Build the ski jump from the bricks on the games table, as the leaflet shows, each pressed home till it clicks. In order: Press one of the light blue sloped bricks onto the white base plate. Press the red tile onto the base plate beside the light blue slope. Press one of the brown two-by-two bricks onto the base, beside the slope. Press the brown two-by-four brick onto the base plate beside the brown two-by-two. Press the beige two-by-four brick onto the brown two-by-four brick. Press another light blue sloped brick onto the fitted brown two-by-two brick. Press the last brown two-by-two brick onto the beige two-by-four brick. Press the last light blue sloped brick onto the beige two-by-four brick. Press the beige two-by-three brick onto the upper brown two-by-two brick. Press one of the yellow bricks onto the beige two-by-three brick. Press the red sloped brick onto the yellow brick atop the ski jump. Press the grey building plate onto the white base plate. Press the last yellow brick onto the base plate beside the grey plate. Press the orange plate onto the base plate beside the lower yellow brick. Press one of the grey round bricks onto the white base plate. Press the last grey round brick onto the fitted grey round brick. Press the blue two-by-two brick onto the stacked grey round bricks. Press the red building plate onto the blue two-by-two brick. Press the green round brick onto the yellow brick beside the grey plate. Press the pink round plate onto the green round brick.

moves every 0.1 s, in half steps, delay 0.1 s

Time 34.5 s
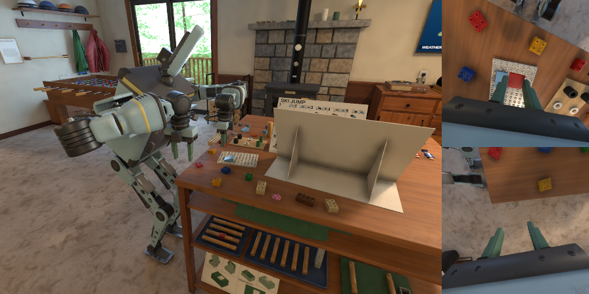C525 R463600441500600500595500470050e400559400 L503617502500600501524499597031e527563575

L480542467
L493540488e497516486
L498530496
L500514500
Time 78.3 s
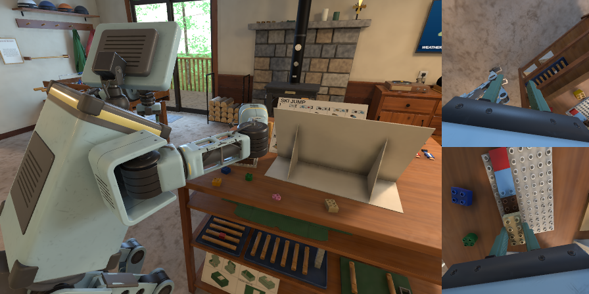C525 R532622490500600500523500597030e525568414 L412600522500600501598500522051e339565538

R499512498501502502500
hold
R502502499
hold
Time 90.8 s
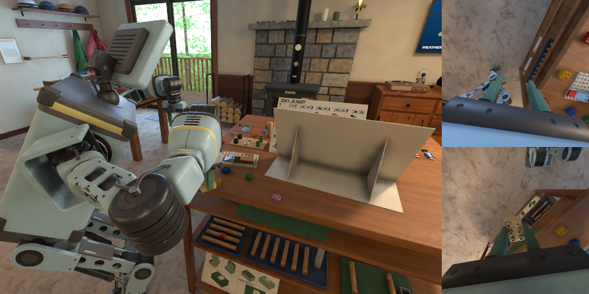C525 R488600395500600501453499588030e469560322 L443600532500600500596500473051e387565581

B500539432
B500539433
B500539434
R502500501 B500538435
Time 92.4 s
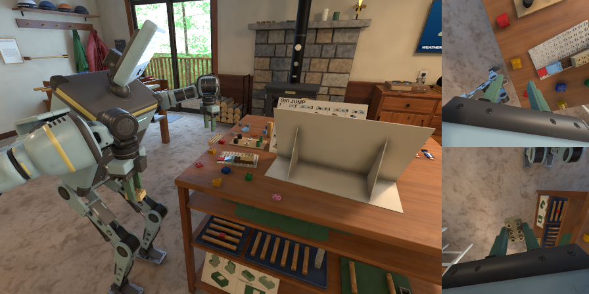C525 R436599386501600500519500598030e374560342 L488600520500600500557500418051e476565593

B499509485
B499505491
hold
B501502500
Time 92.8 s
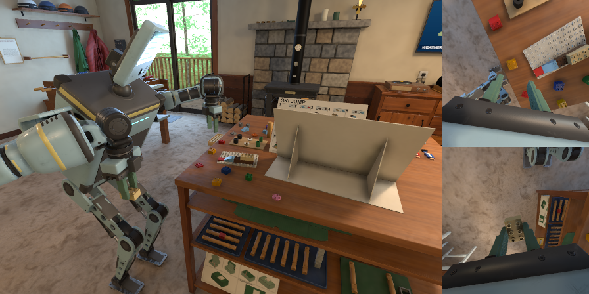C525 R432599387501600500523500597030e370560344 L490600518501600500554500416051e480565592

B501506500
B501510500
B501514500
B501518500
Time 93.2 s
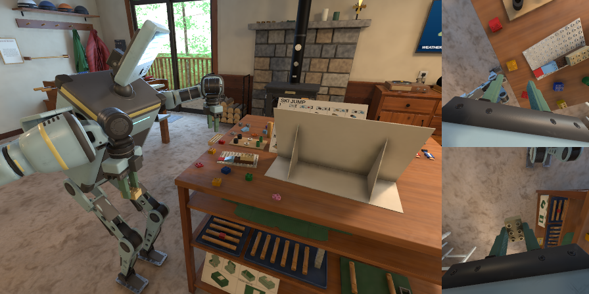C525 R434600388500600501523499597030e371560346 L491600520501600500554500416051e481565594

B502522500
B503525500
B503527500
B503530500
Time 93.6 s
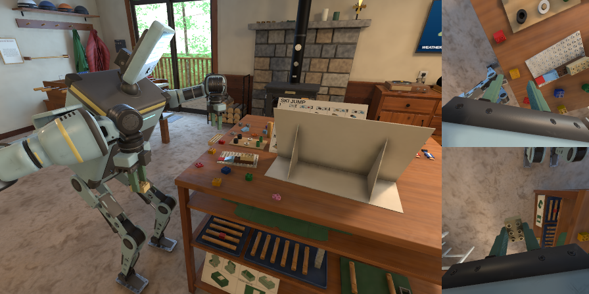C525 R439600398501600500523500597030e377560357 L497600529501600500554500416051e487565604

B503533500
B503535500
B503536500
B503537500
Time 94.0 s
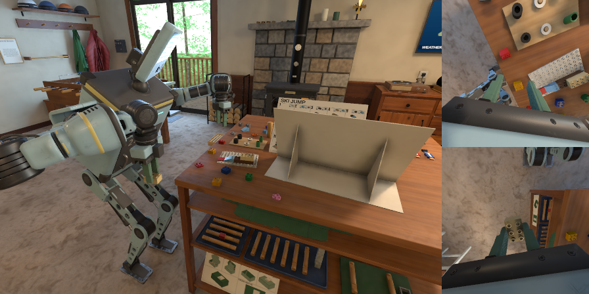C525 R445600409501600500523499597030e382560367 L503600540501600500554500416051e493565614

B504538500
B504538500
B504538500
B503537500
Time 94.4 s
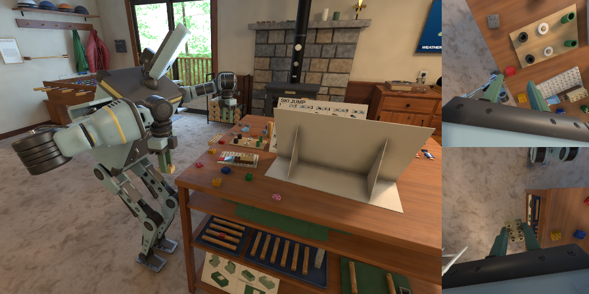C525 R453600423500600500523500597030e390560381 L511600555501600500554500416051e501565628

B503536500
B503535500
B504533500
B503531500
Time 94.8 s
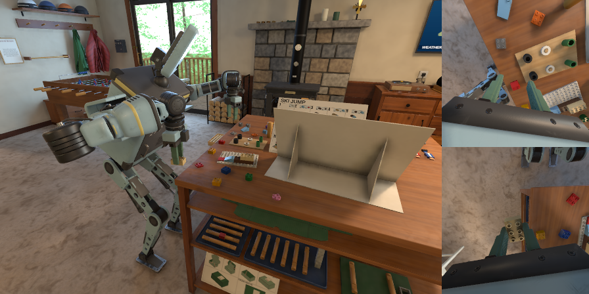C525 R461600437500600500523500597030e398560395 L518600569501600500554500416051e508565642

B503529500
B502526500
B502522500
B502519500
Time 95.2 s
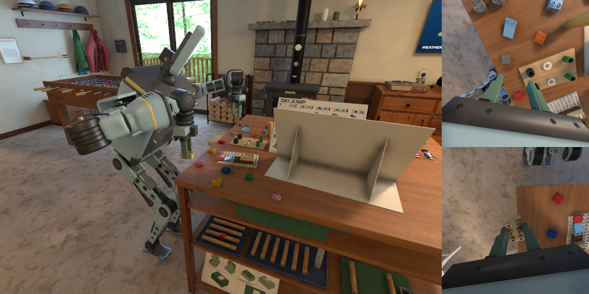C525 R467599448500600500523500597030e404560406 L525600580501600500554500416051e515565654

B502515500
B501511500
B500507500
hold
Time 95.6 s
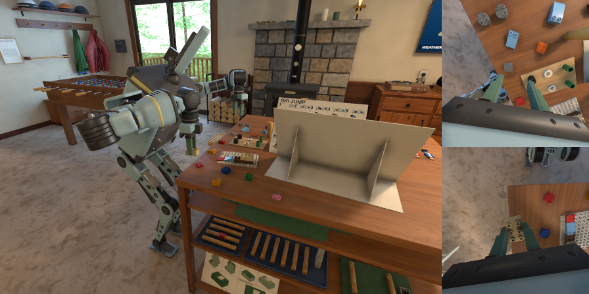C525 R471600455500600500523500597030e408560413 L528600587500600500554500416051e518565660

hold
hold
hold
hold
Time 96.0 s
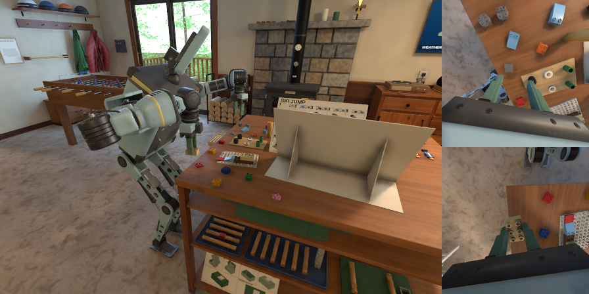C525 R471600455501600500523500597030e408560413 L528600587501600500554500416051e518565660

L510504501500492502516
L520508501498480504500
L536514504496466506500
L550518505494454506500
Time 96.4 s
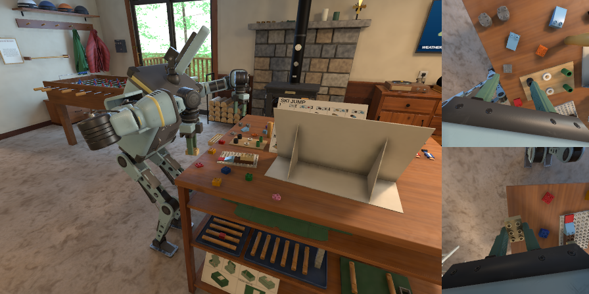C525 R471600455501600500523500597030e408560413 L530601587499600499560500420067e518565660

L562522504492444505500
L568522505492438505500
L570524505490436505500
L572524505488436505500e496504506
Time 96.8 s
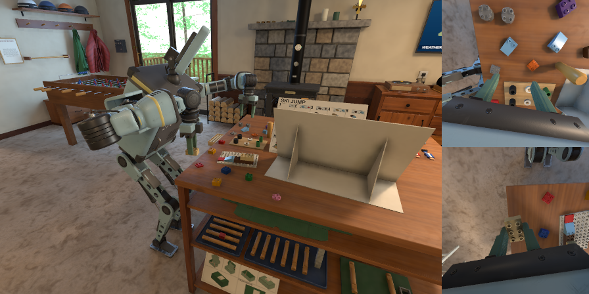C525 R471600455501600500523500597030e408560413 L545605588496600491589500455067e517569661

L572524507488436503500
L572524505488436501500
L572530505488436499500
L572530503488438497500
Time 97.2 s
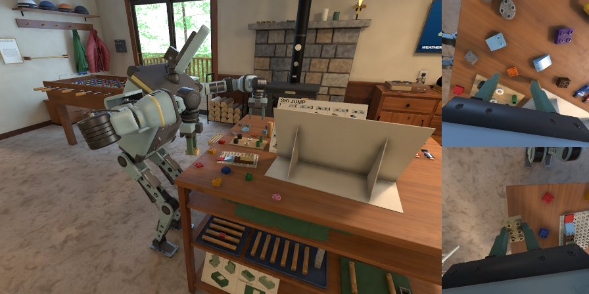C525 R471600455500600500523500597030e408560413 L559610590499598482600501496067e517570662

L564534504488442495500
L554538504490446495500
L536540502492454495500
L520538501494466496500
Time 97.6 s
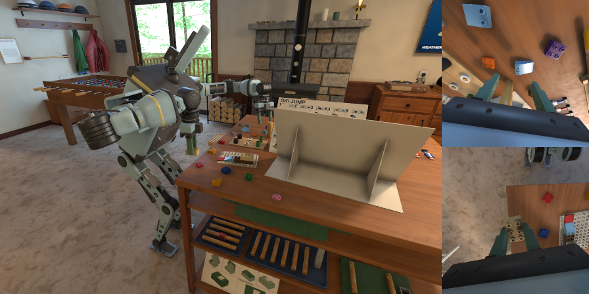C525 R471600455500600500523500597030e408560413 L573618591510597476592500540067e517573662

L508530501496482498500
L502522500
L500512500
L500504500
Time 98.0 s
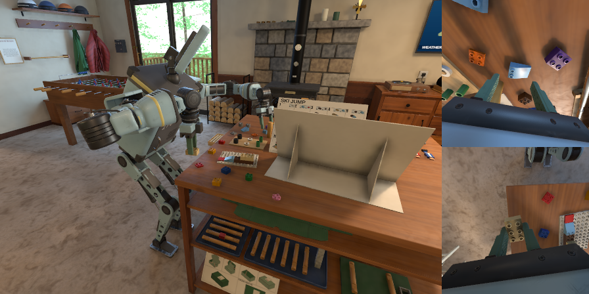C525 R471600455500600500523500597030e408560413 L576625591515596475584500554067e517575662

hold
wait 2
L502502500500498500500
L506504502500496500500
L510504503500496500500e504494496
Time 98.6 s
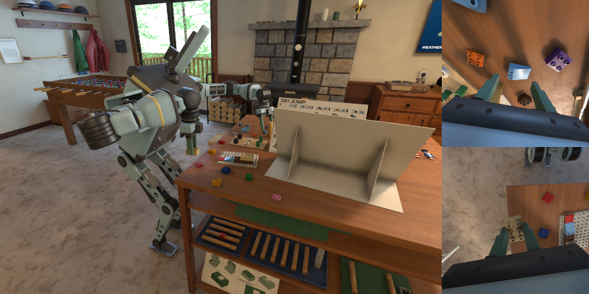C525 R471600455500600500523500597030e408560413 L576625591516596475583500555067e517576662

L508506503
L502508500
L500512500
L500512500
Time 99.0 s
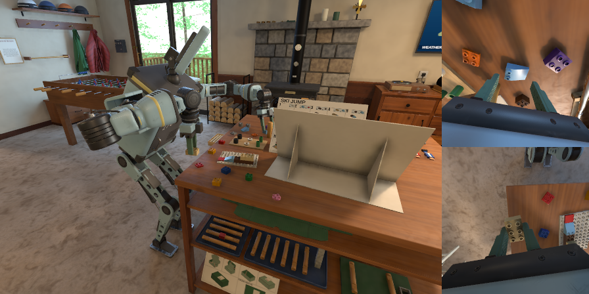C525 R471599455501600500523500597030e408560413 L577627591516596475583500556067e517575662

L500512500
L500512500
L500512500
L500510500
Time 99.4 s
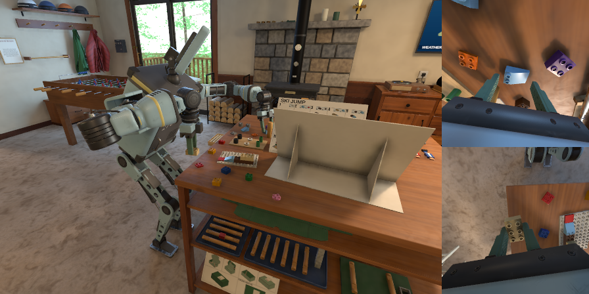C525 R471600455500600500523500597030e408560413 L577630591516596475583500556067e517576662

L500510500
L500512500
L500512500
L500512500
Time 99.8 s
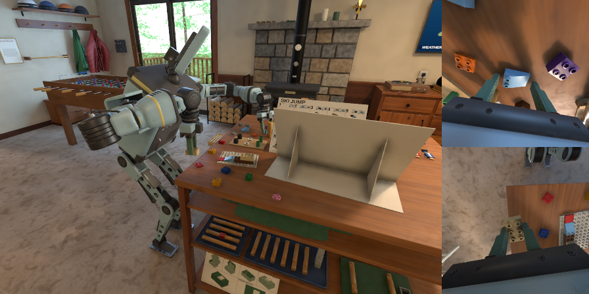C525 R471600455500600500523500597030e408560413 L577632591516596475583500556067e517577662

L500512500
L500500500
hold
hold
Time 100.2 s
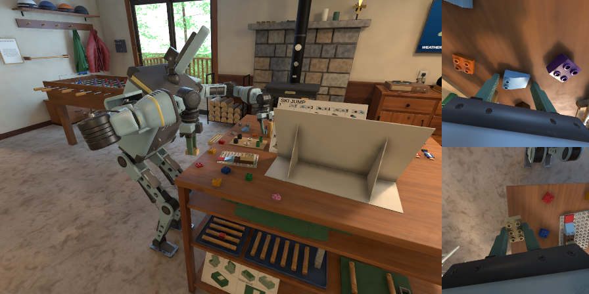C525 R471600455500600500523500597030e408560413 L577633591516596476583500556066e517577662

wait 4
L498498500500500500460
L498498500500500500460
L500498500500500500460
L500500498500500500460
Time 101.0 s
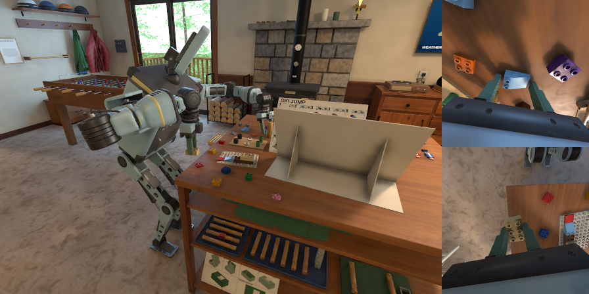C525 R471600455500600500523500597030e408560413 L577632591516596476583500556053e517577662

L500500498500500500490
L500500500500500500490
L500500500500500500490
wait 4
L500488500
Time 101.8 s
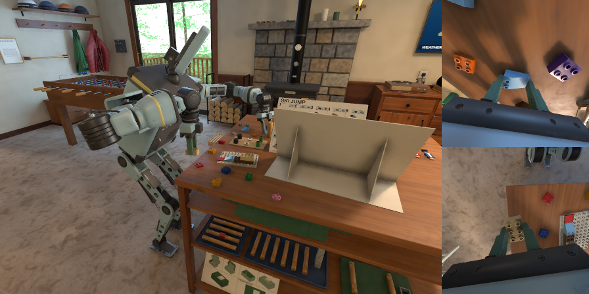C525 R471600455500600500523500597030e408560413 L577632591516596476583500556047e517577662

L496476502
L479470511
L459474519
L454488521
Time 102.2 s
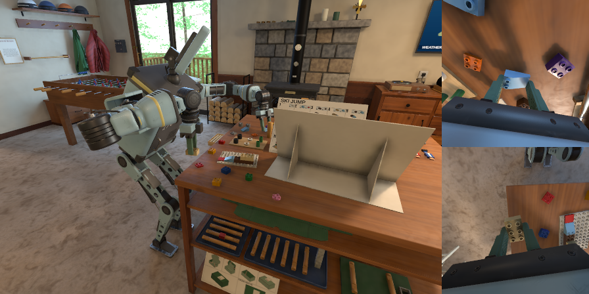C525 R471600455500600500523499597030e408560413 L574627593516596476583500556047e516576663

L461504515
L477514508
L494516504
L500512502
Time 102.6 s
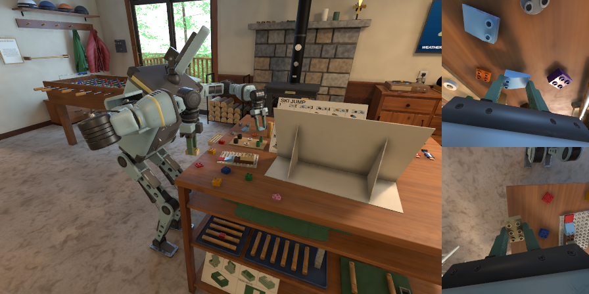C525 R471600455501600500523500597030e408560413 L567628595516596476583500556047e511575669

hold
hold
hold
L500502500
L500506498
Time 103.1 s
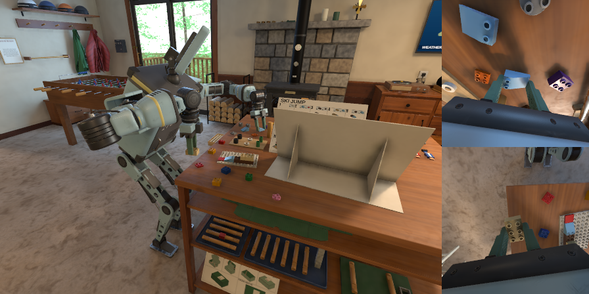C525 R471600455500600500523500597030e408560413 L567630596516596476583500556047e511576669

L500510498
L500512500
L500512500
L500512500
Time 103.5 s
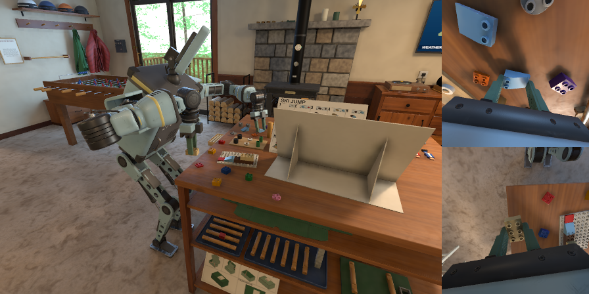C525 R471600455500600500523500597030e408560413 L567632595516596476583500556047e511576669

L500510500
L500500500
hold
hold
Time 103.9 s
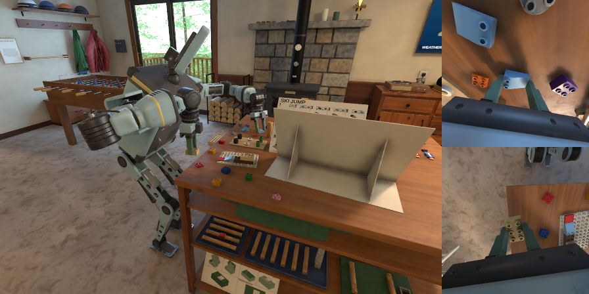C525 R471600455500600500523500597030e408560413 L567632595516596476583500556047e511577669

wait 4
L500500500500498500519
hold
hold
hold
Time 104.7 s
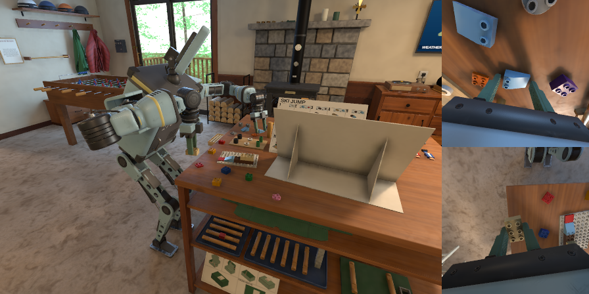C525 R471600455500600500523500597030e408560413 L567632595517596476582500557066e511577669

hold
hold
L500486502
L500472502500502500500
L500466500502514500500
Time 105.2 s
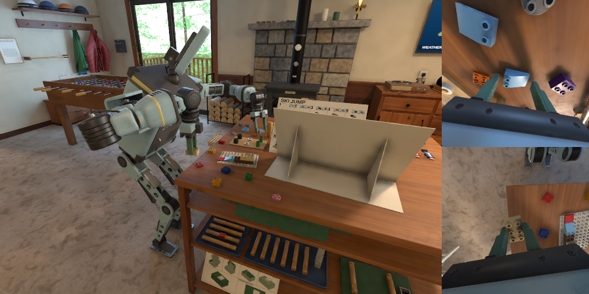C525 R471600455500600500523500597030e408560413 L567629596516596476583500556066e511576669

L498470498506526502484
L498480500508542505500
L498490500510554505500
L498496500512560503500
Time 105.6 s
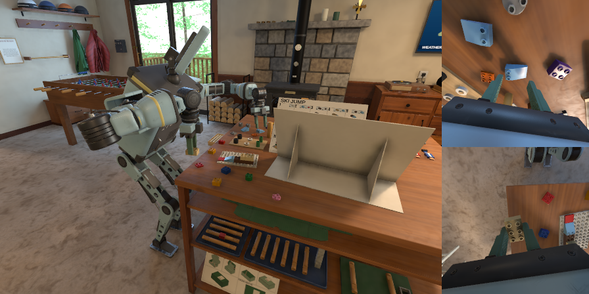C525 R471600455500600500523500597030e408560413 L567625595509597477594500535050e512575668

L496498502512562501500
L496496502512562501500
L498496502512560501500e517490479
L500496502510560499500
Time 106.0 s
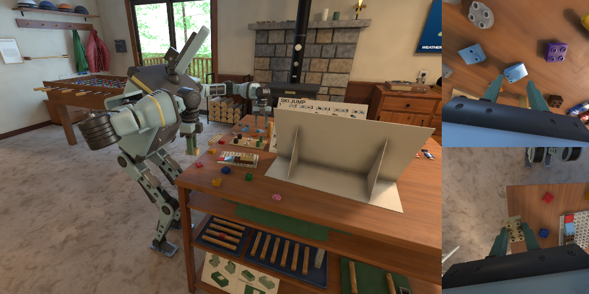C525 R471600455500600500523500597030e408560413 L566624596499599484599500489050e516575663

L500496502510562497500
L502496504510562495500
L502496502510560495500
L502496502509556493500
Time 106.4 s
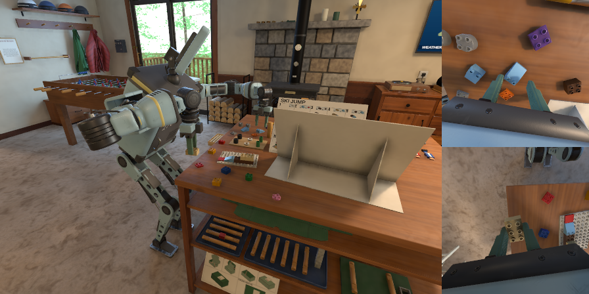C525 R471600455500600500523500597030e408560413 L566623596496600495581500441050e520574658

L502498502507552492500
L502500502506542494500
L502506500504530496500
L500512500502516498500
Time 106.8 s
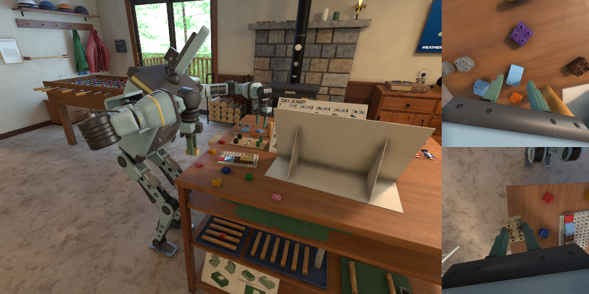C525 R471600455501600500523500597030e408560413 L566623597500600500560500420050e520574658

L500516500
L500512500
hold
hold
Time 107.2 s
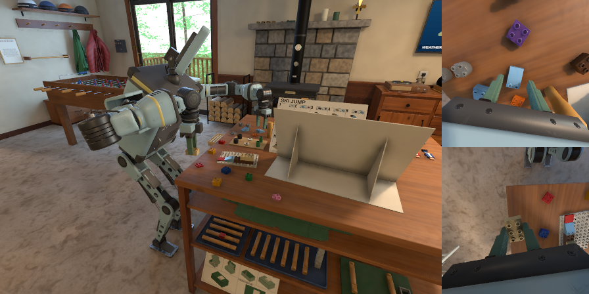C525 R471600455500600500523500597030e408560413 L566626597500600500556500417050e520575657

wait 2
L496506500
L494514498
L496524498
L498530500498500500500e496502506
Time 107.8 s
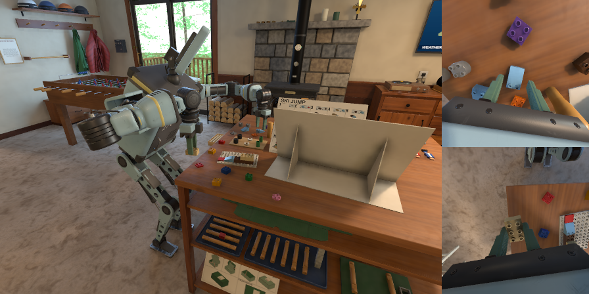C525 R471600455500600500523500597030e408560413 L566628596500600500557500418050e520576658

L498524500
L500514500
hold
L500502500
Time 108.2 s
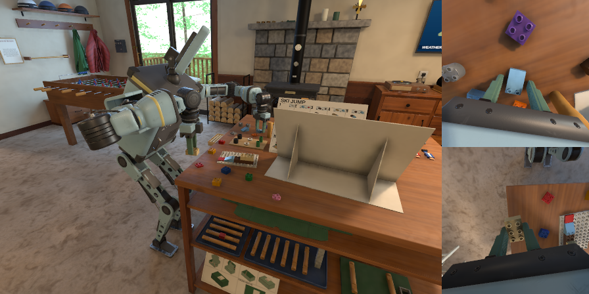C525 R471600455500600500523500597030e408560413 L566632596500600499557499418050e520576658

L500500500500500500460
L500500500500500500460
L500500500500500500460
L500500500500500500467
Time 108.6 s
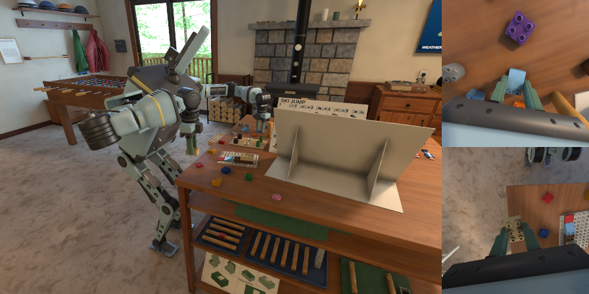C525 R471600455500600500523500597030e408560413 L566632596500600499557499418031e520576658

hold
hold
L500484500500498500500
L500464500500494500500
L498438496500480500500
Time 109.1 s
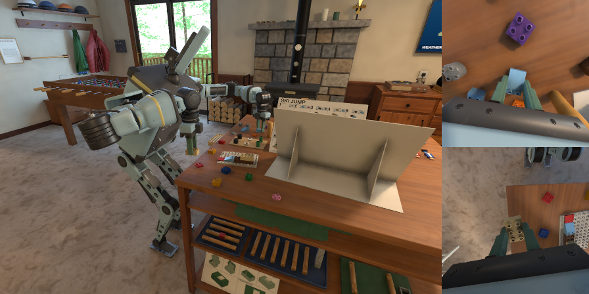C525 R471600455500600500523500597030e408560413 L566629596500600499558499419031e520575658

L497420492502462500500
L490410475502452500500
L479416454502448500500
L469436432500448500500e525470458
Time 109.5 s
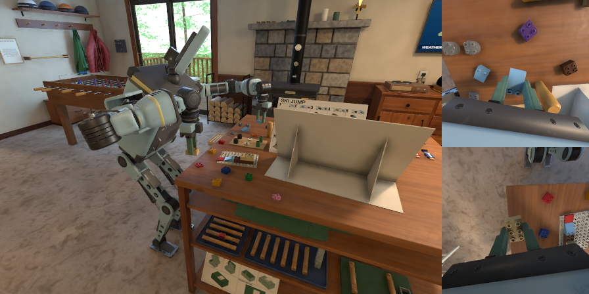C525 R471600455500600500523500597030e408560413 L563611591500600500582500442031e522570654

L460460415500446500500
L456482409500446500500
L454496405500446500500
L454500403500446500500
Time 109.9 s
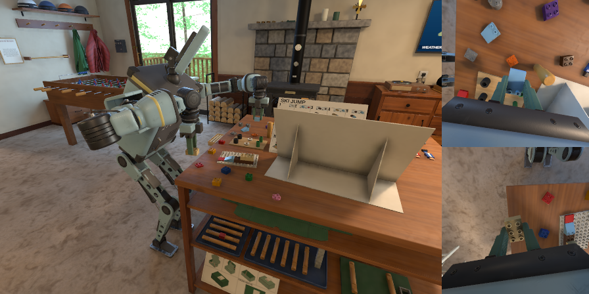C525 R471600455500600500523500597030e408560413 L555605574501600500597499474031e527567645

L454502403500446500500e525492422
L456502403500446500500e522490419
L456500405498446500500e518492417
L455500403498446500500e512488417
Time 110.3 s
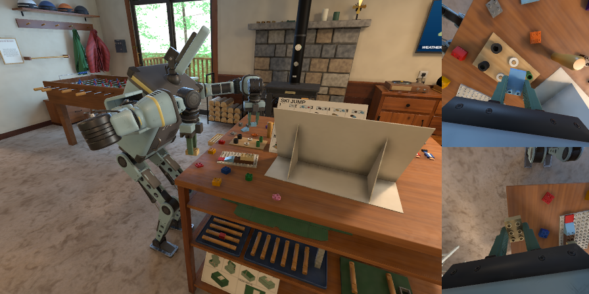C525 R471600455500600500523500597030e408560413 L546605552500600501599499514031e533566628

L454500405500446500500
L454498403500446500500
L455504403500446500500
L455500403498448498500
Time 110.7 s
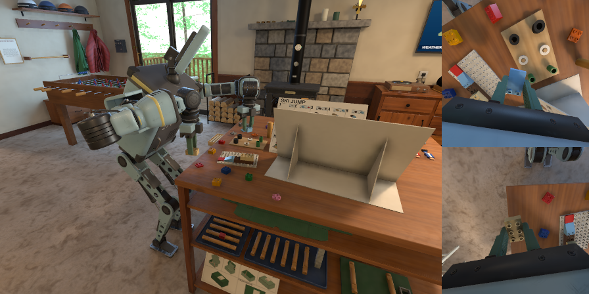C525 R471600455500600500523500597030e408560413 L535605528500600501582499557031e534564603

L455500403498448498500
L454502403498446500500e478488408
L456506405498446500500
L458518411500448500500
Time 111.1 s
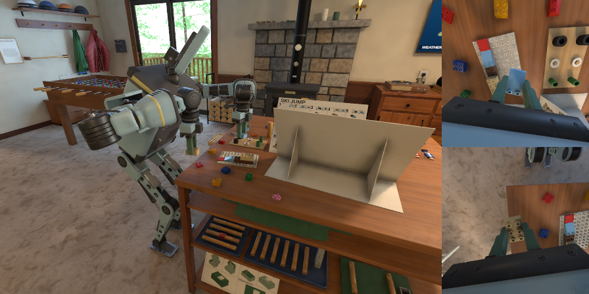C525 R471600455500600500523500597030e408560413 L526606510500600501558499582031e531562588

L463532421500452500500
L476546446498462498500
L488550471498470498500
L495542490498484500500
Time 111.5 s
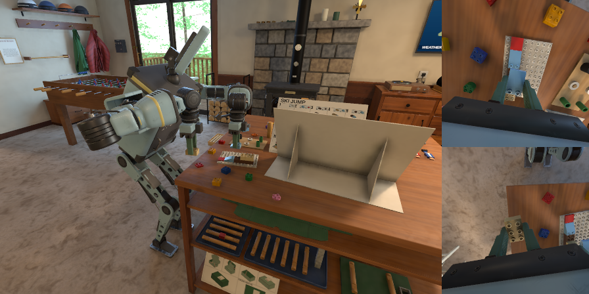C525 R471600455501600500523500597030e408560413 L519613495500600501529499596031e525565571

L498530498
L500516502500500500500
hold
hold
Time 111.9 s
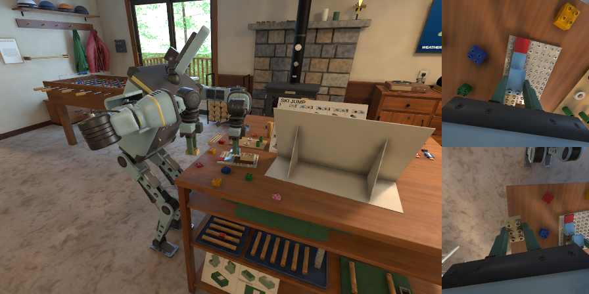C525 R471600455500600500523500597030e408560413 L519619494500600501524499597031e525569571

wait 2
L502500498500498500500
L504502498498496500500
L502512498e502500504
L500520500
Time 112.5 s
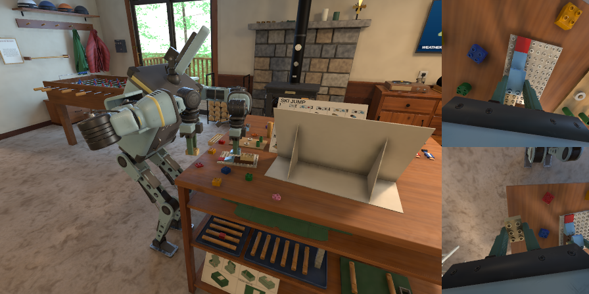C525 R471600455500600500523500597030e408560413 L519619494500600500522500597031e525569571

L500522500
L502520500
hold
L502502500
